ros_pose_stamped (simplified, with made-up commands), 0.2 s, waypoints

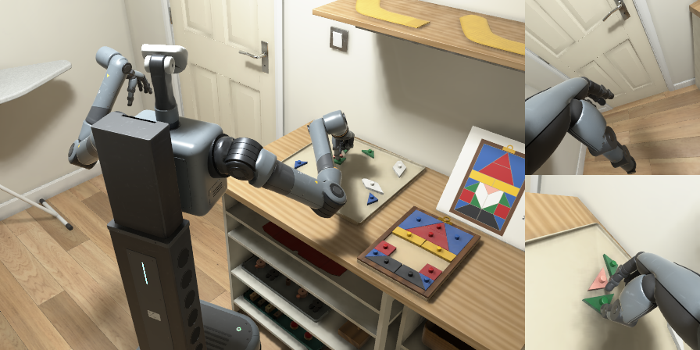R 627 -346 44, 0 0 -100, 100 -9 0, 11, tips 17 27 123, 25 65 125, 6 43 74, -13 40 67. L 450 426 228, 0 0 -100, -100 0 0, 96, tips 17 13 122, 29 -106 123, 6 -107 125, -18 -107 121. Base. Camera -998 -796 1105, 74 36 -57, 42 -91 -3
right_pose: {position: {x: 0.6270, y: -0.3457, z: 0.0441}, orientation: {x: 0.738, y: 0.675, z: -0.001, w: 0.002}}
right_gripper: {position: 0.0109}
right_thumb: {thumb_x: 0.0172, thumb_y: 0.0269, thumb_z: 0.1231}
right_index: {index_x: 0.0252, index_y: 0.0652, index_z: 0.1250}
right_middle: {middle_x: 0.0056, middle_y: 0.0433, middle_z: 0.0744}
right_ring: {ring_x: -0.0131, ring_y: 0.0403, ring_z: 0.0667}
left_pose: {position: {x: 0.4504, y: 0.4262, z: 0.2280}, orientation: {x: 0.707, y: -0.707, z: 0.000, w: 0.000}}
left_gripper: {position: 0.0960}
left_thumb: {thumb_x: 0.0169, thumb_y: 0.0126, thumb_z: 0.1220}
left_index: {index_x: 0.0291, index_y: -0.1060, index_z: 0.1235}
left_middle: {middle_x: 0.0056, middle_y: -0.1069, middle_z: 0.1246}
left_ring: {ring_x: -0.0180, ring_y: -0.1070, ring_z: 0.1210}
base: {forward: 0.0000, left: 0.0000, turn_left: 0.000}

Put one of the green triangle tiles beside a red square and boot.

right_pose: {position: {x: 0.6273, y: -0.3465, z: 0.0332}, orientation: {x: 0.738, y: 0.675, z: -0.001, w: 0.002}}
right_gripper: {position: 0.0062}
right_thumb: {thumb_x: 0.0171, thumb_y: 0.0292, thumb_z: 0.1231}
right_index: {index_x: 0.0252, index_y: 0.0603, index_z: 0.1250}
right_middle: {middle_x: 0.0056, middle_y: 0.0434, middle_z: 0.0740}
right_ring: {ring_x: -0.0131, ring_y: 0.0403, ring_z: 0.0668}
left_pose: {position: {x: 0.4506, y: 0.4261, z: 0.2280}, orientation: {x: 0.707, y: -0.707, z: 0.000, w: 0.000}}
base: {forward: 0.0000, left: -0.0001, turn_left: 0.000}
